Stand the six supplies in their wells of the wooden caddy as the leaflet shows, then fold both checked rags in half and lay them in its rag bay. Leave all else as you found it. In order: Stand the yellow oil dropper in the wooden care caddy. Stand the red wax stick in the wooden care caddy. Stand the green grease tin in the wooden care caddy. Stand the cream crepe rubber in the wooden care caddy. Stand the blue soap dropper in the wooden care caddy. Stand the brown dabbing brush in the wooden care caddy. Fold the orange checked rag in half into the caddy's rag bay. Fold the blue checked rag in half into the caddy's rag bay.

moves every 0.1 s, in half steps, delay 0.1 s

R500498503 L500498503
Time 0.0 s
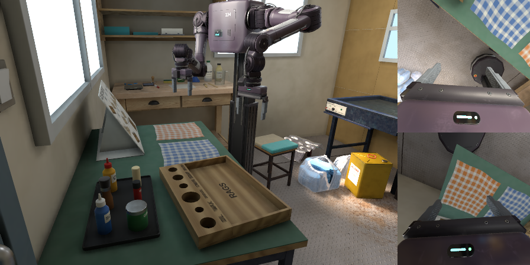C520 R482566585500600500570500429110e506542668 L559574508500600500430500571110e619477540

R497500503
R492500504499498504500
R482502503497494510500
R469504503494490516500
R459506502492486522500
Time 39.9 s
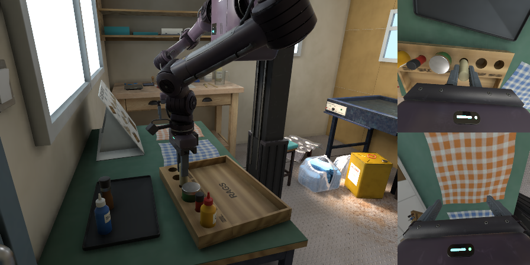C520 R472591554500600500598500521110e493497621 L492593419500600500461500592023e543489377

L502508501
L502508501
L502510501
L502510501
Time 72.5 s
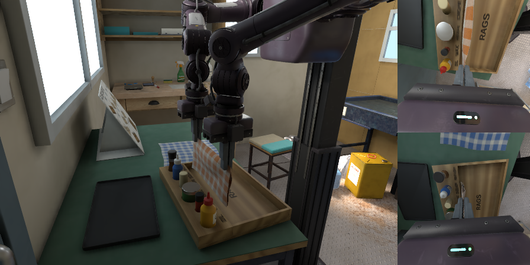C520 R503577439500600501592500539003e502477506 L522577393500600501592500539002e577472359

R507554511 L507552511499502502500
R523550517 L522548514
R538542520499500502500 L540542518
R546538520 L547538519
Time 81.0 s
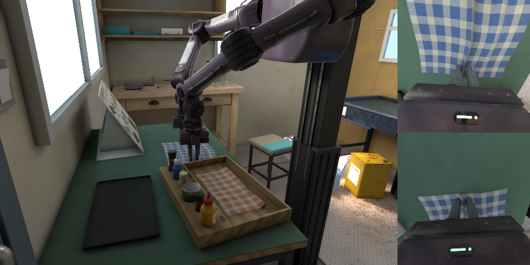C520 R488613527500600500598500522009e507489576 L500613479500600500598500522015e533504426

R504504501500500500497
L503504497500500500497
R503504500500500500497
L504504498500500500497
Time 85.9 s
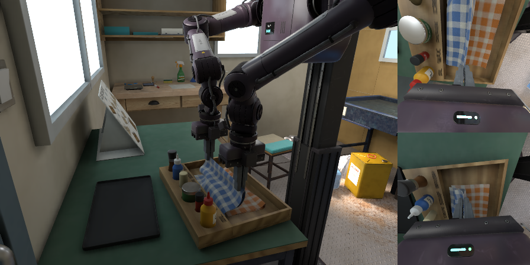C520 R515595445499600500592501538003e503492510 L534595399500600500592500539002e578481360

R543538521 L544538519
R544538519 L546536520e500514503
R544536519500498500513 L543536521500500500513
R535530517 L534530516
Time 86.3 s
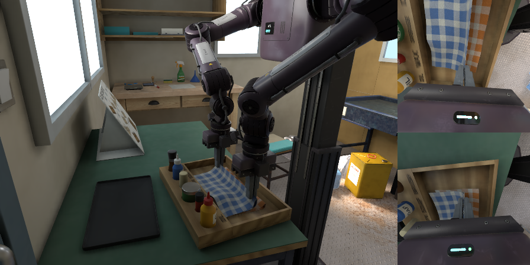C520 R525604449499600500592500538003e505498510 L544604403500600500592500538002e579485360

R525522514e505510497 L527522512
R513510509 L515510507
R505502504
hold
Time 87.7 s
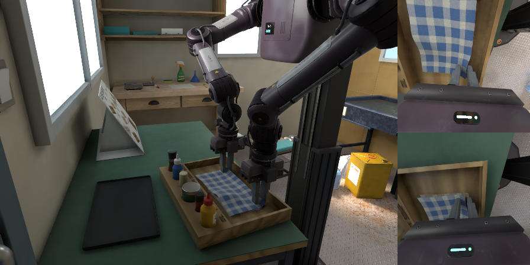C520 R529608451499600500592500539016e506500510 L548608405500600500592500538015e580487360

R522472511 L522472511
R516448509 L518448510e537486487
R505428504500500500540 L506428505500500500540
R490416497501502498540 L491416498500500500540
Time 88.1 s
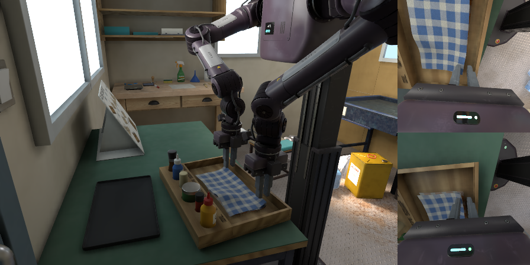C520 R532599452499600500592501539016e503495512 L551600407500600500592500538015e587483358

R478410495501500498540 L475408492500500500540
R472406492500500500540e480430502 L472406490500500500540
R474410491500500500538e485420493 L475410492500500500533
R481428492e492428491 L482428493
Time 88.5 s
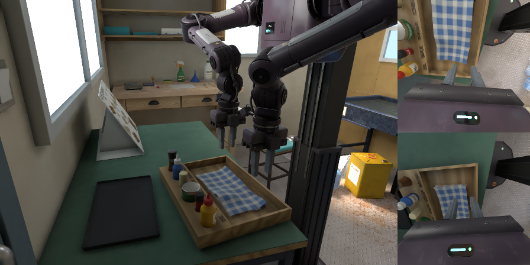C520 R526580451500600500592500538044e499481513 L546580405499600500592501538048e592476356

R490450497e497446495 L488450495
R494474500e498468499 L494474500
R499492502e501490496 L499492502
Re500502500 L500498503498500499500
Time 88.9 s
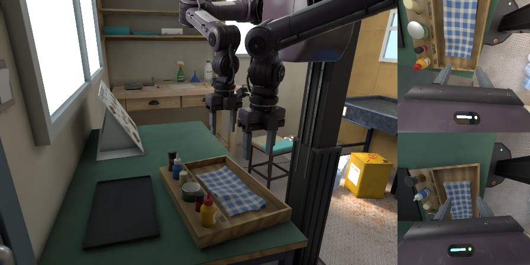C520 R524571449500600500592500539061e499473512 L544571404499600500592501538060e592474356

hold
hold
hold
hold
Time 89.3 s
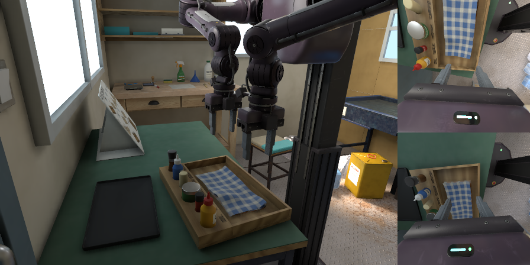C520 R524571449500600500592500539061e499473512 L543571403500600500592500538060e592474356

hold
hold
hold
hold
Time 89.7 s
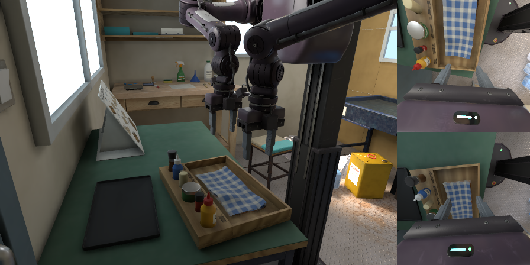C520 R524571449500600500592500539061e499474512 L543571403500600500592500538060e592474356

hold
hold
hold
hold
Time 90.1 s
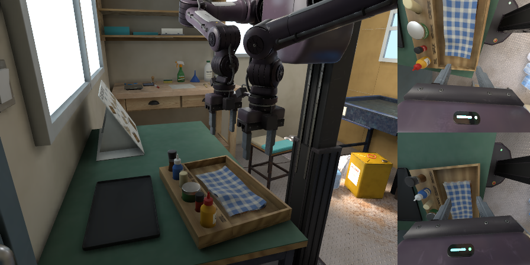C520 R524571449500600500592500539061e499474512 L543571404500600500592500538060e592474356

done
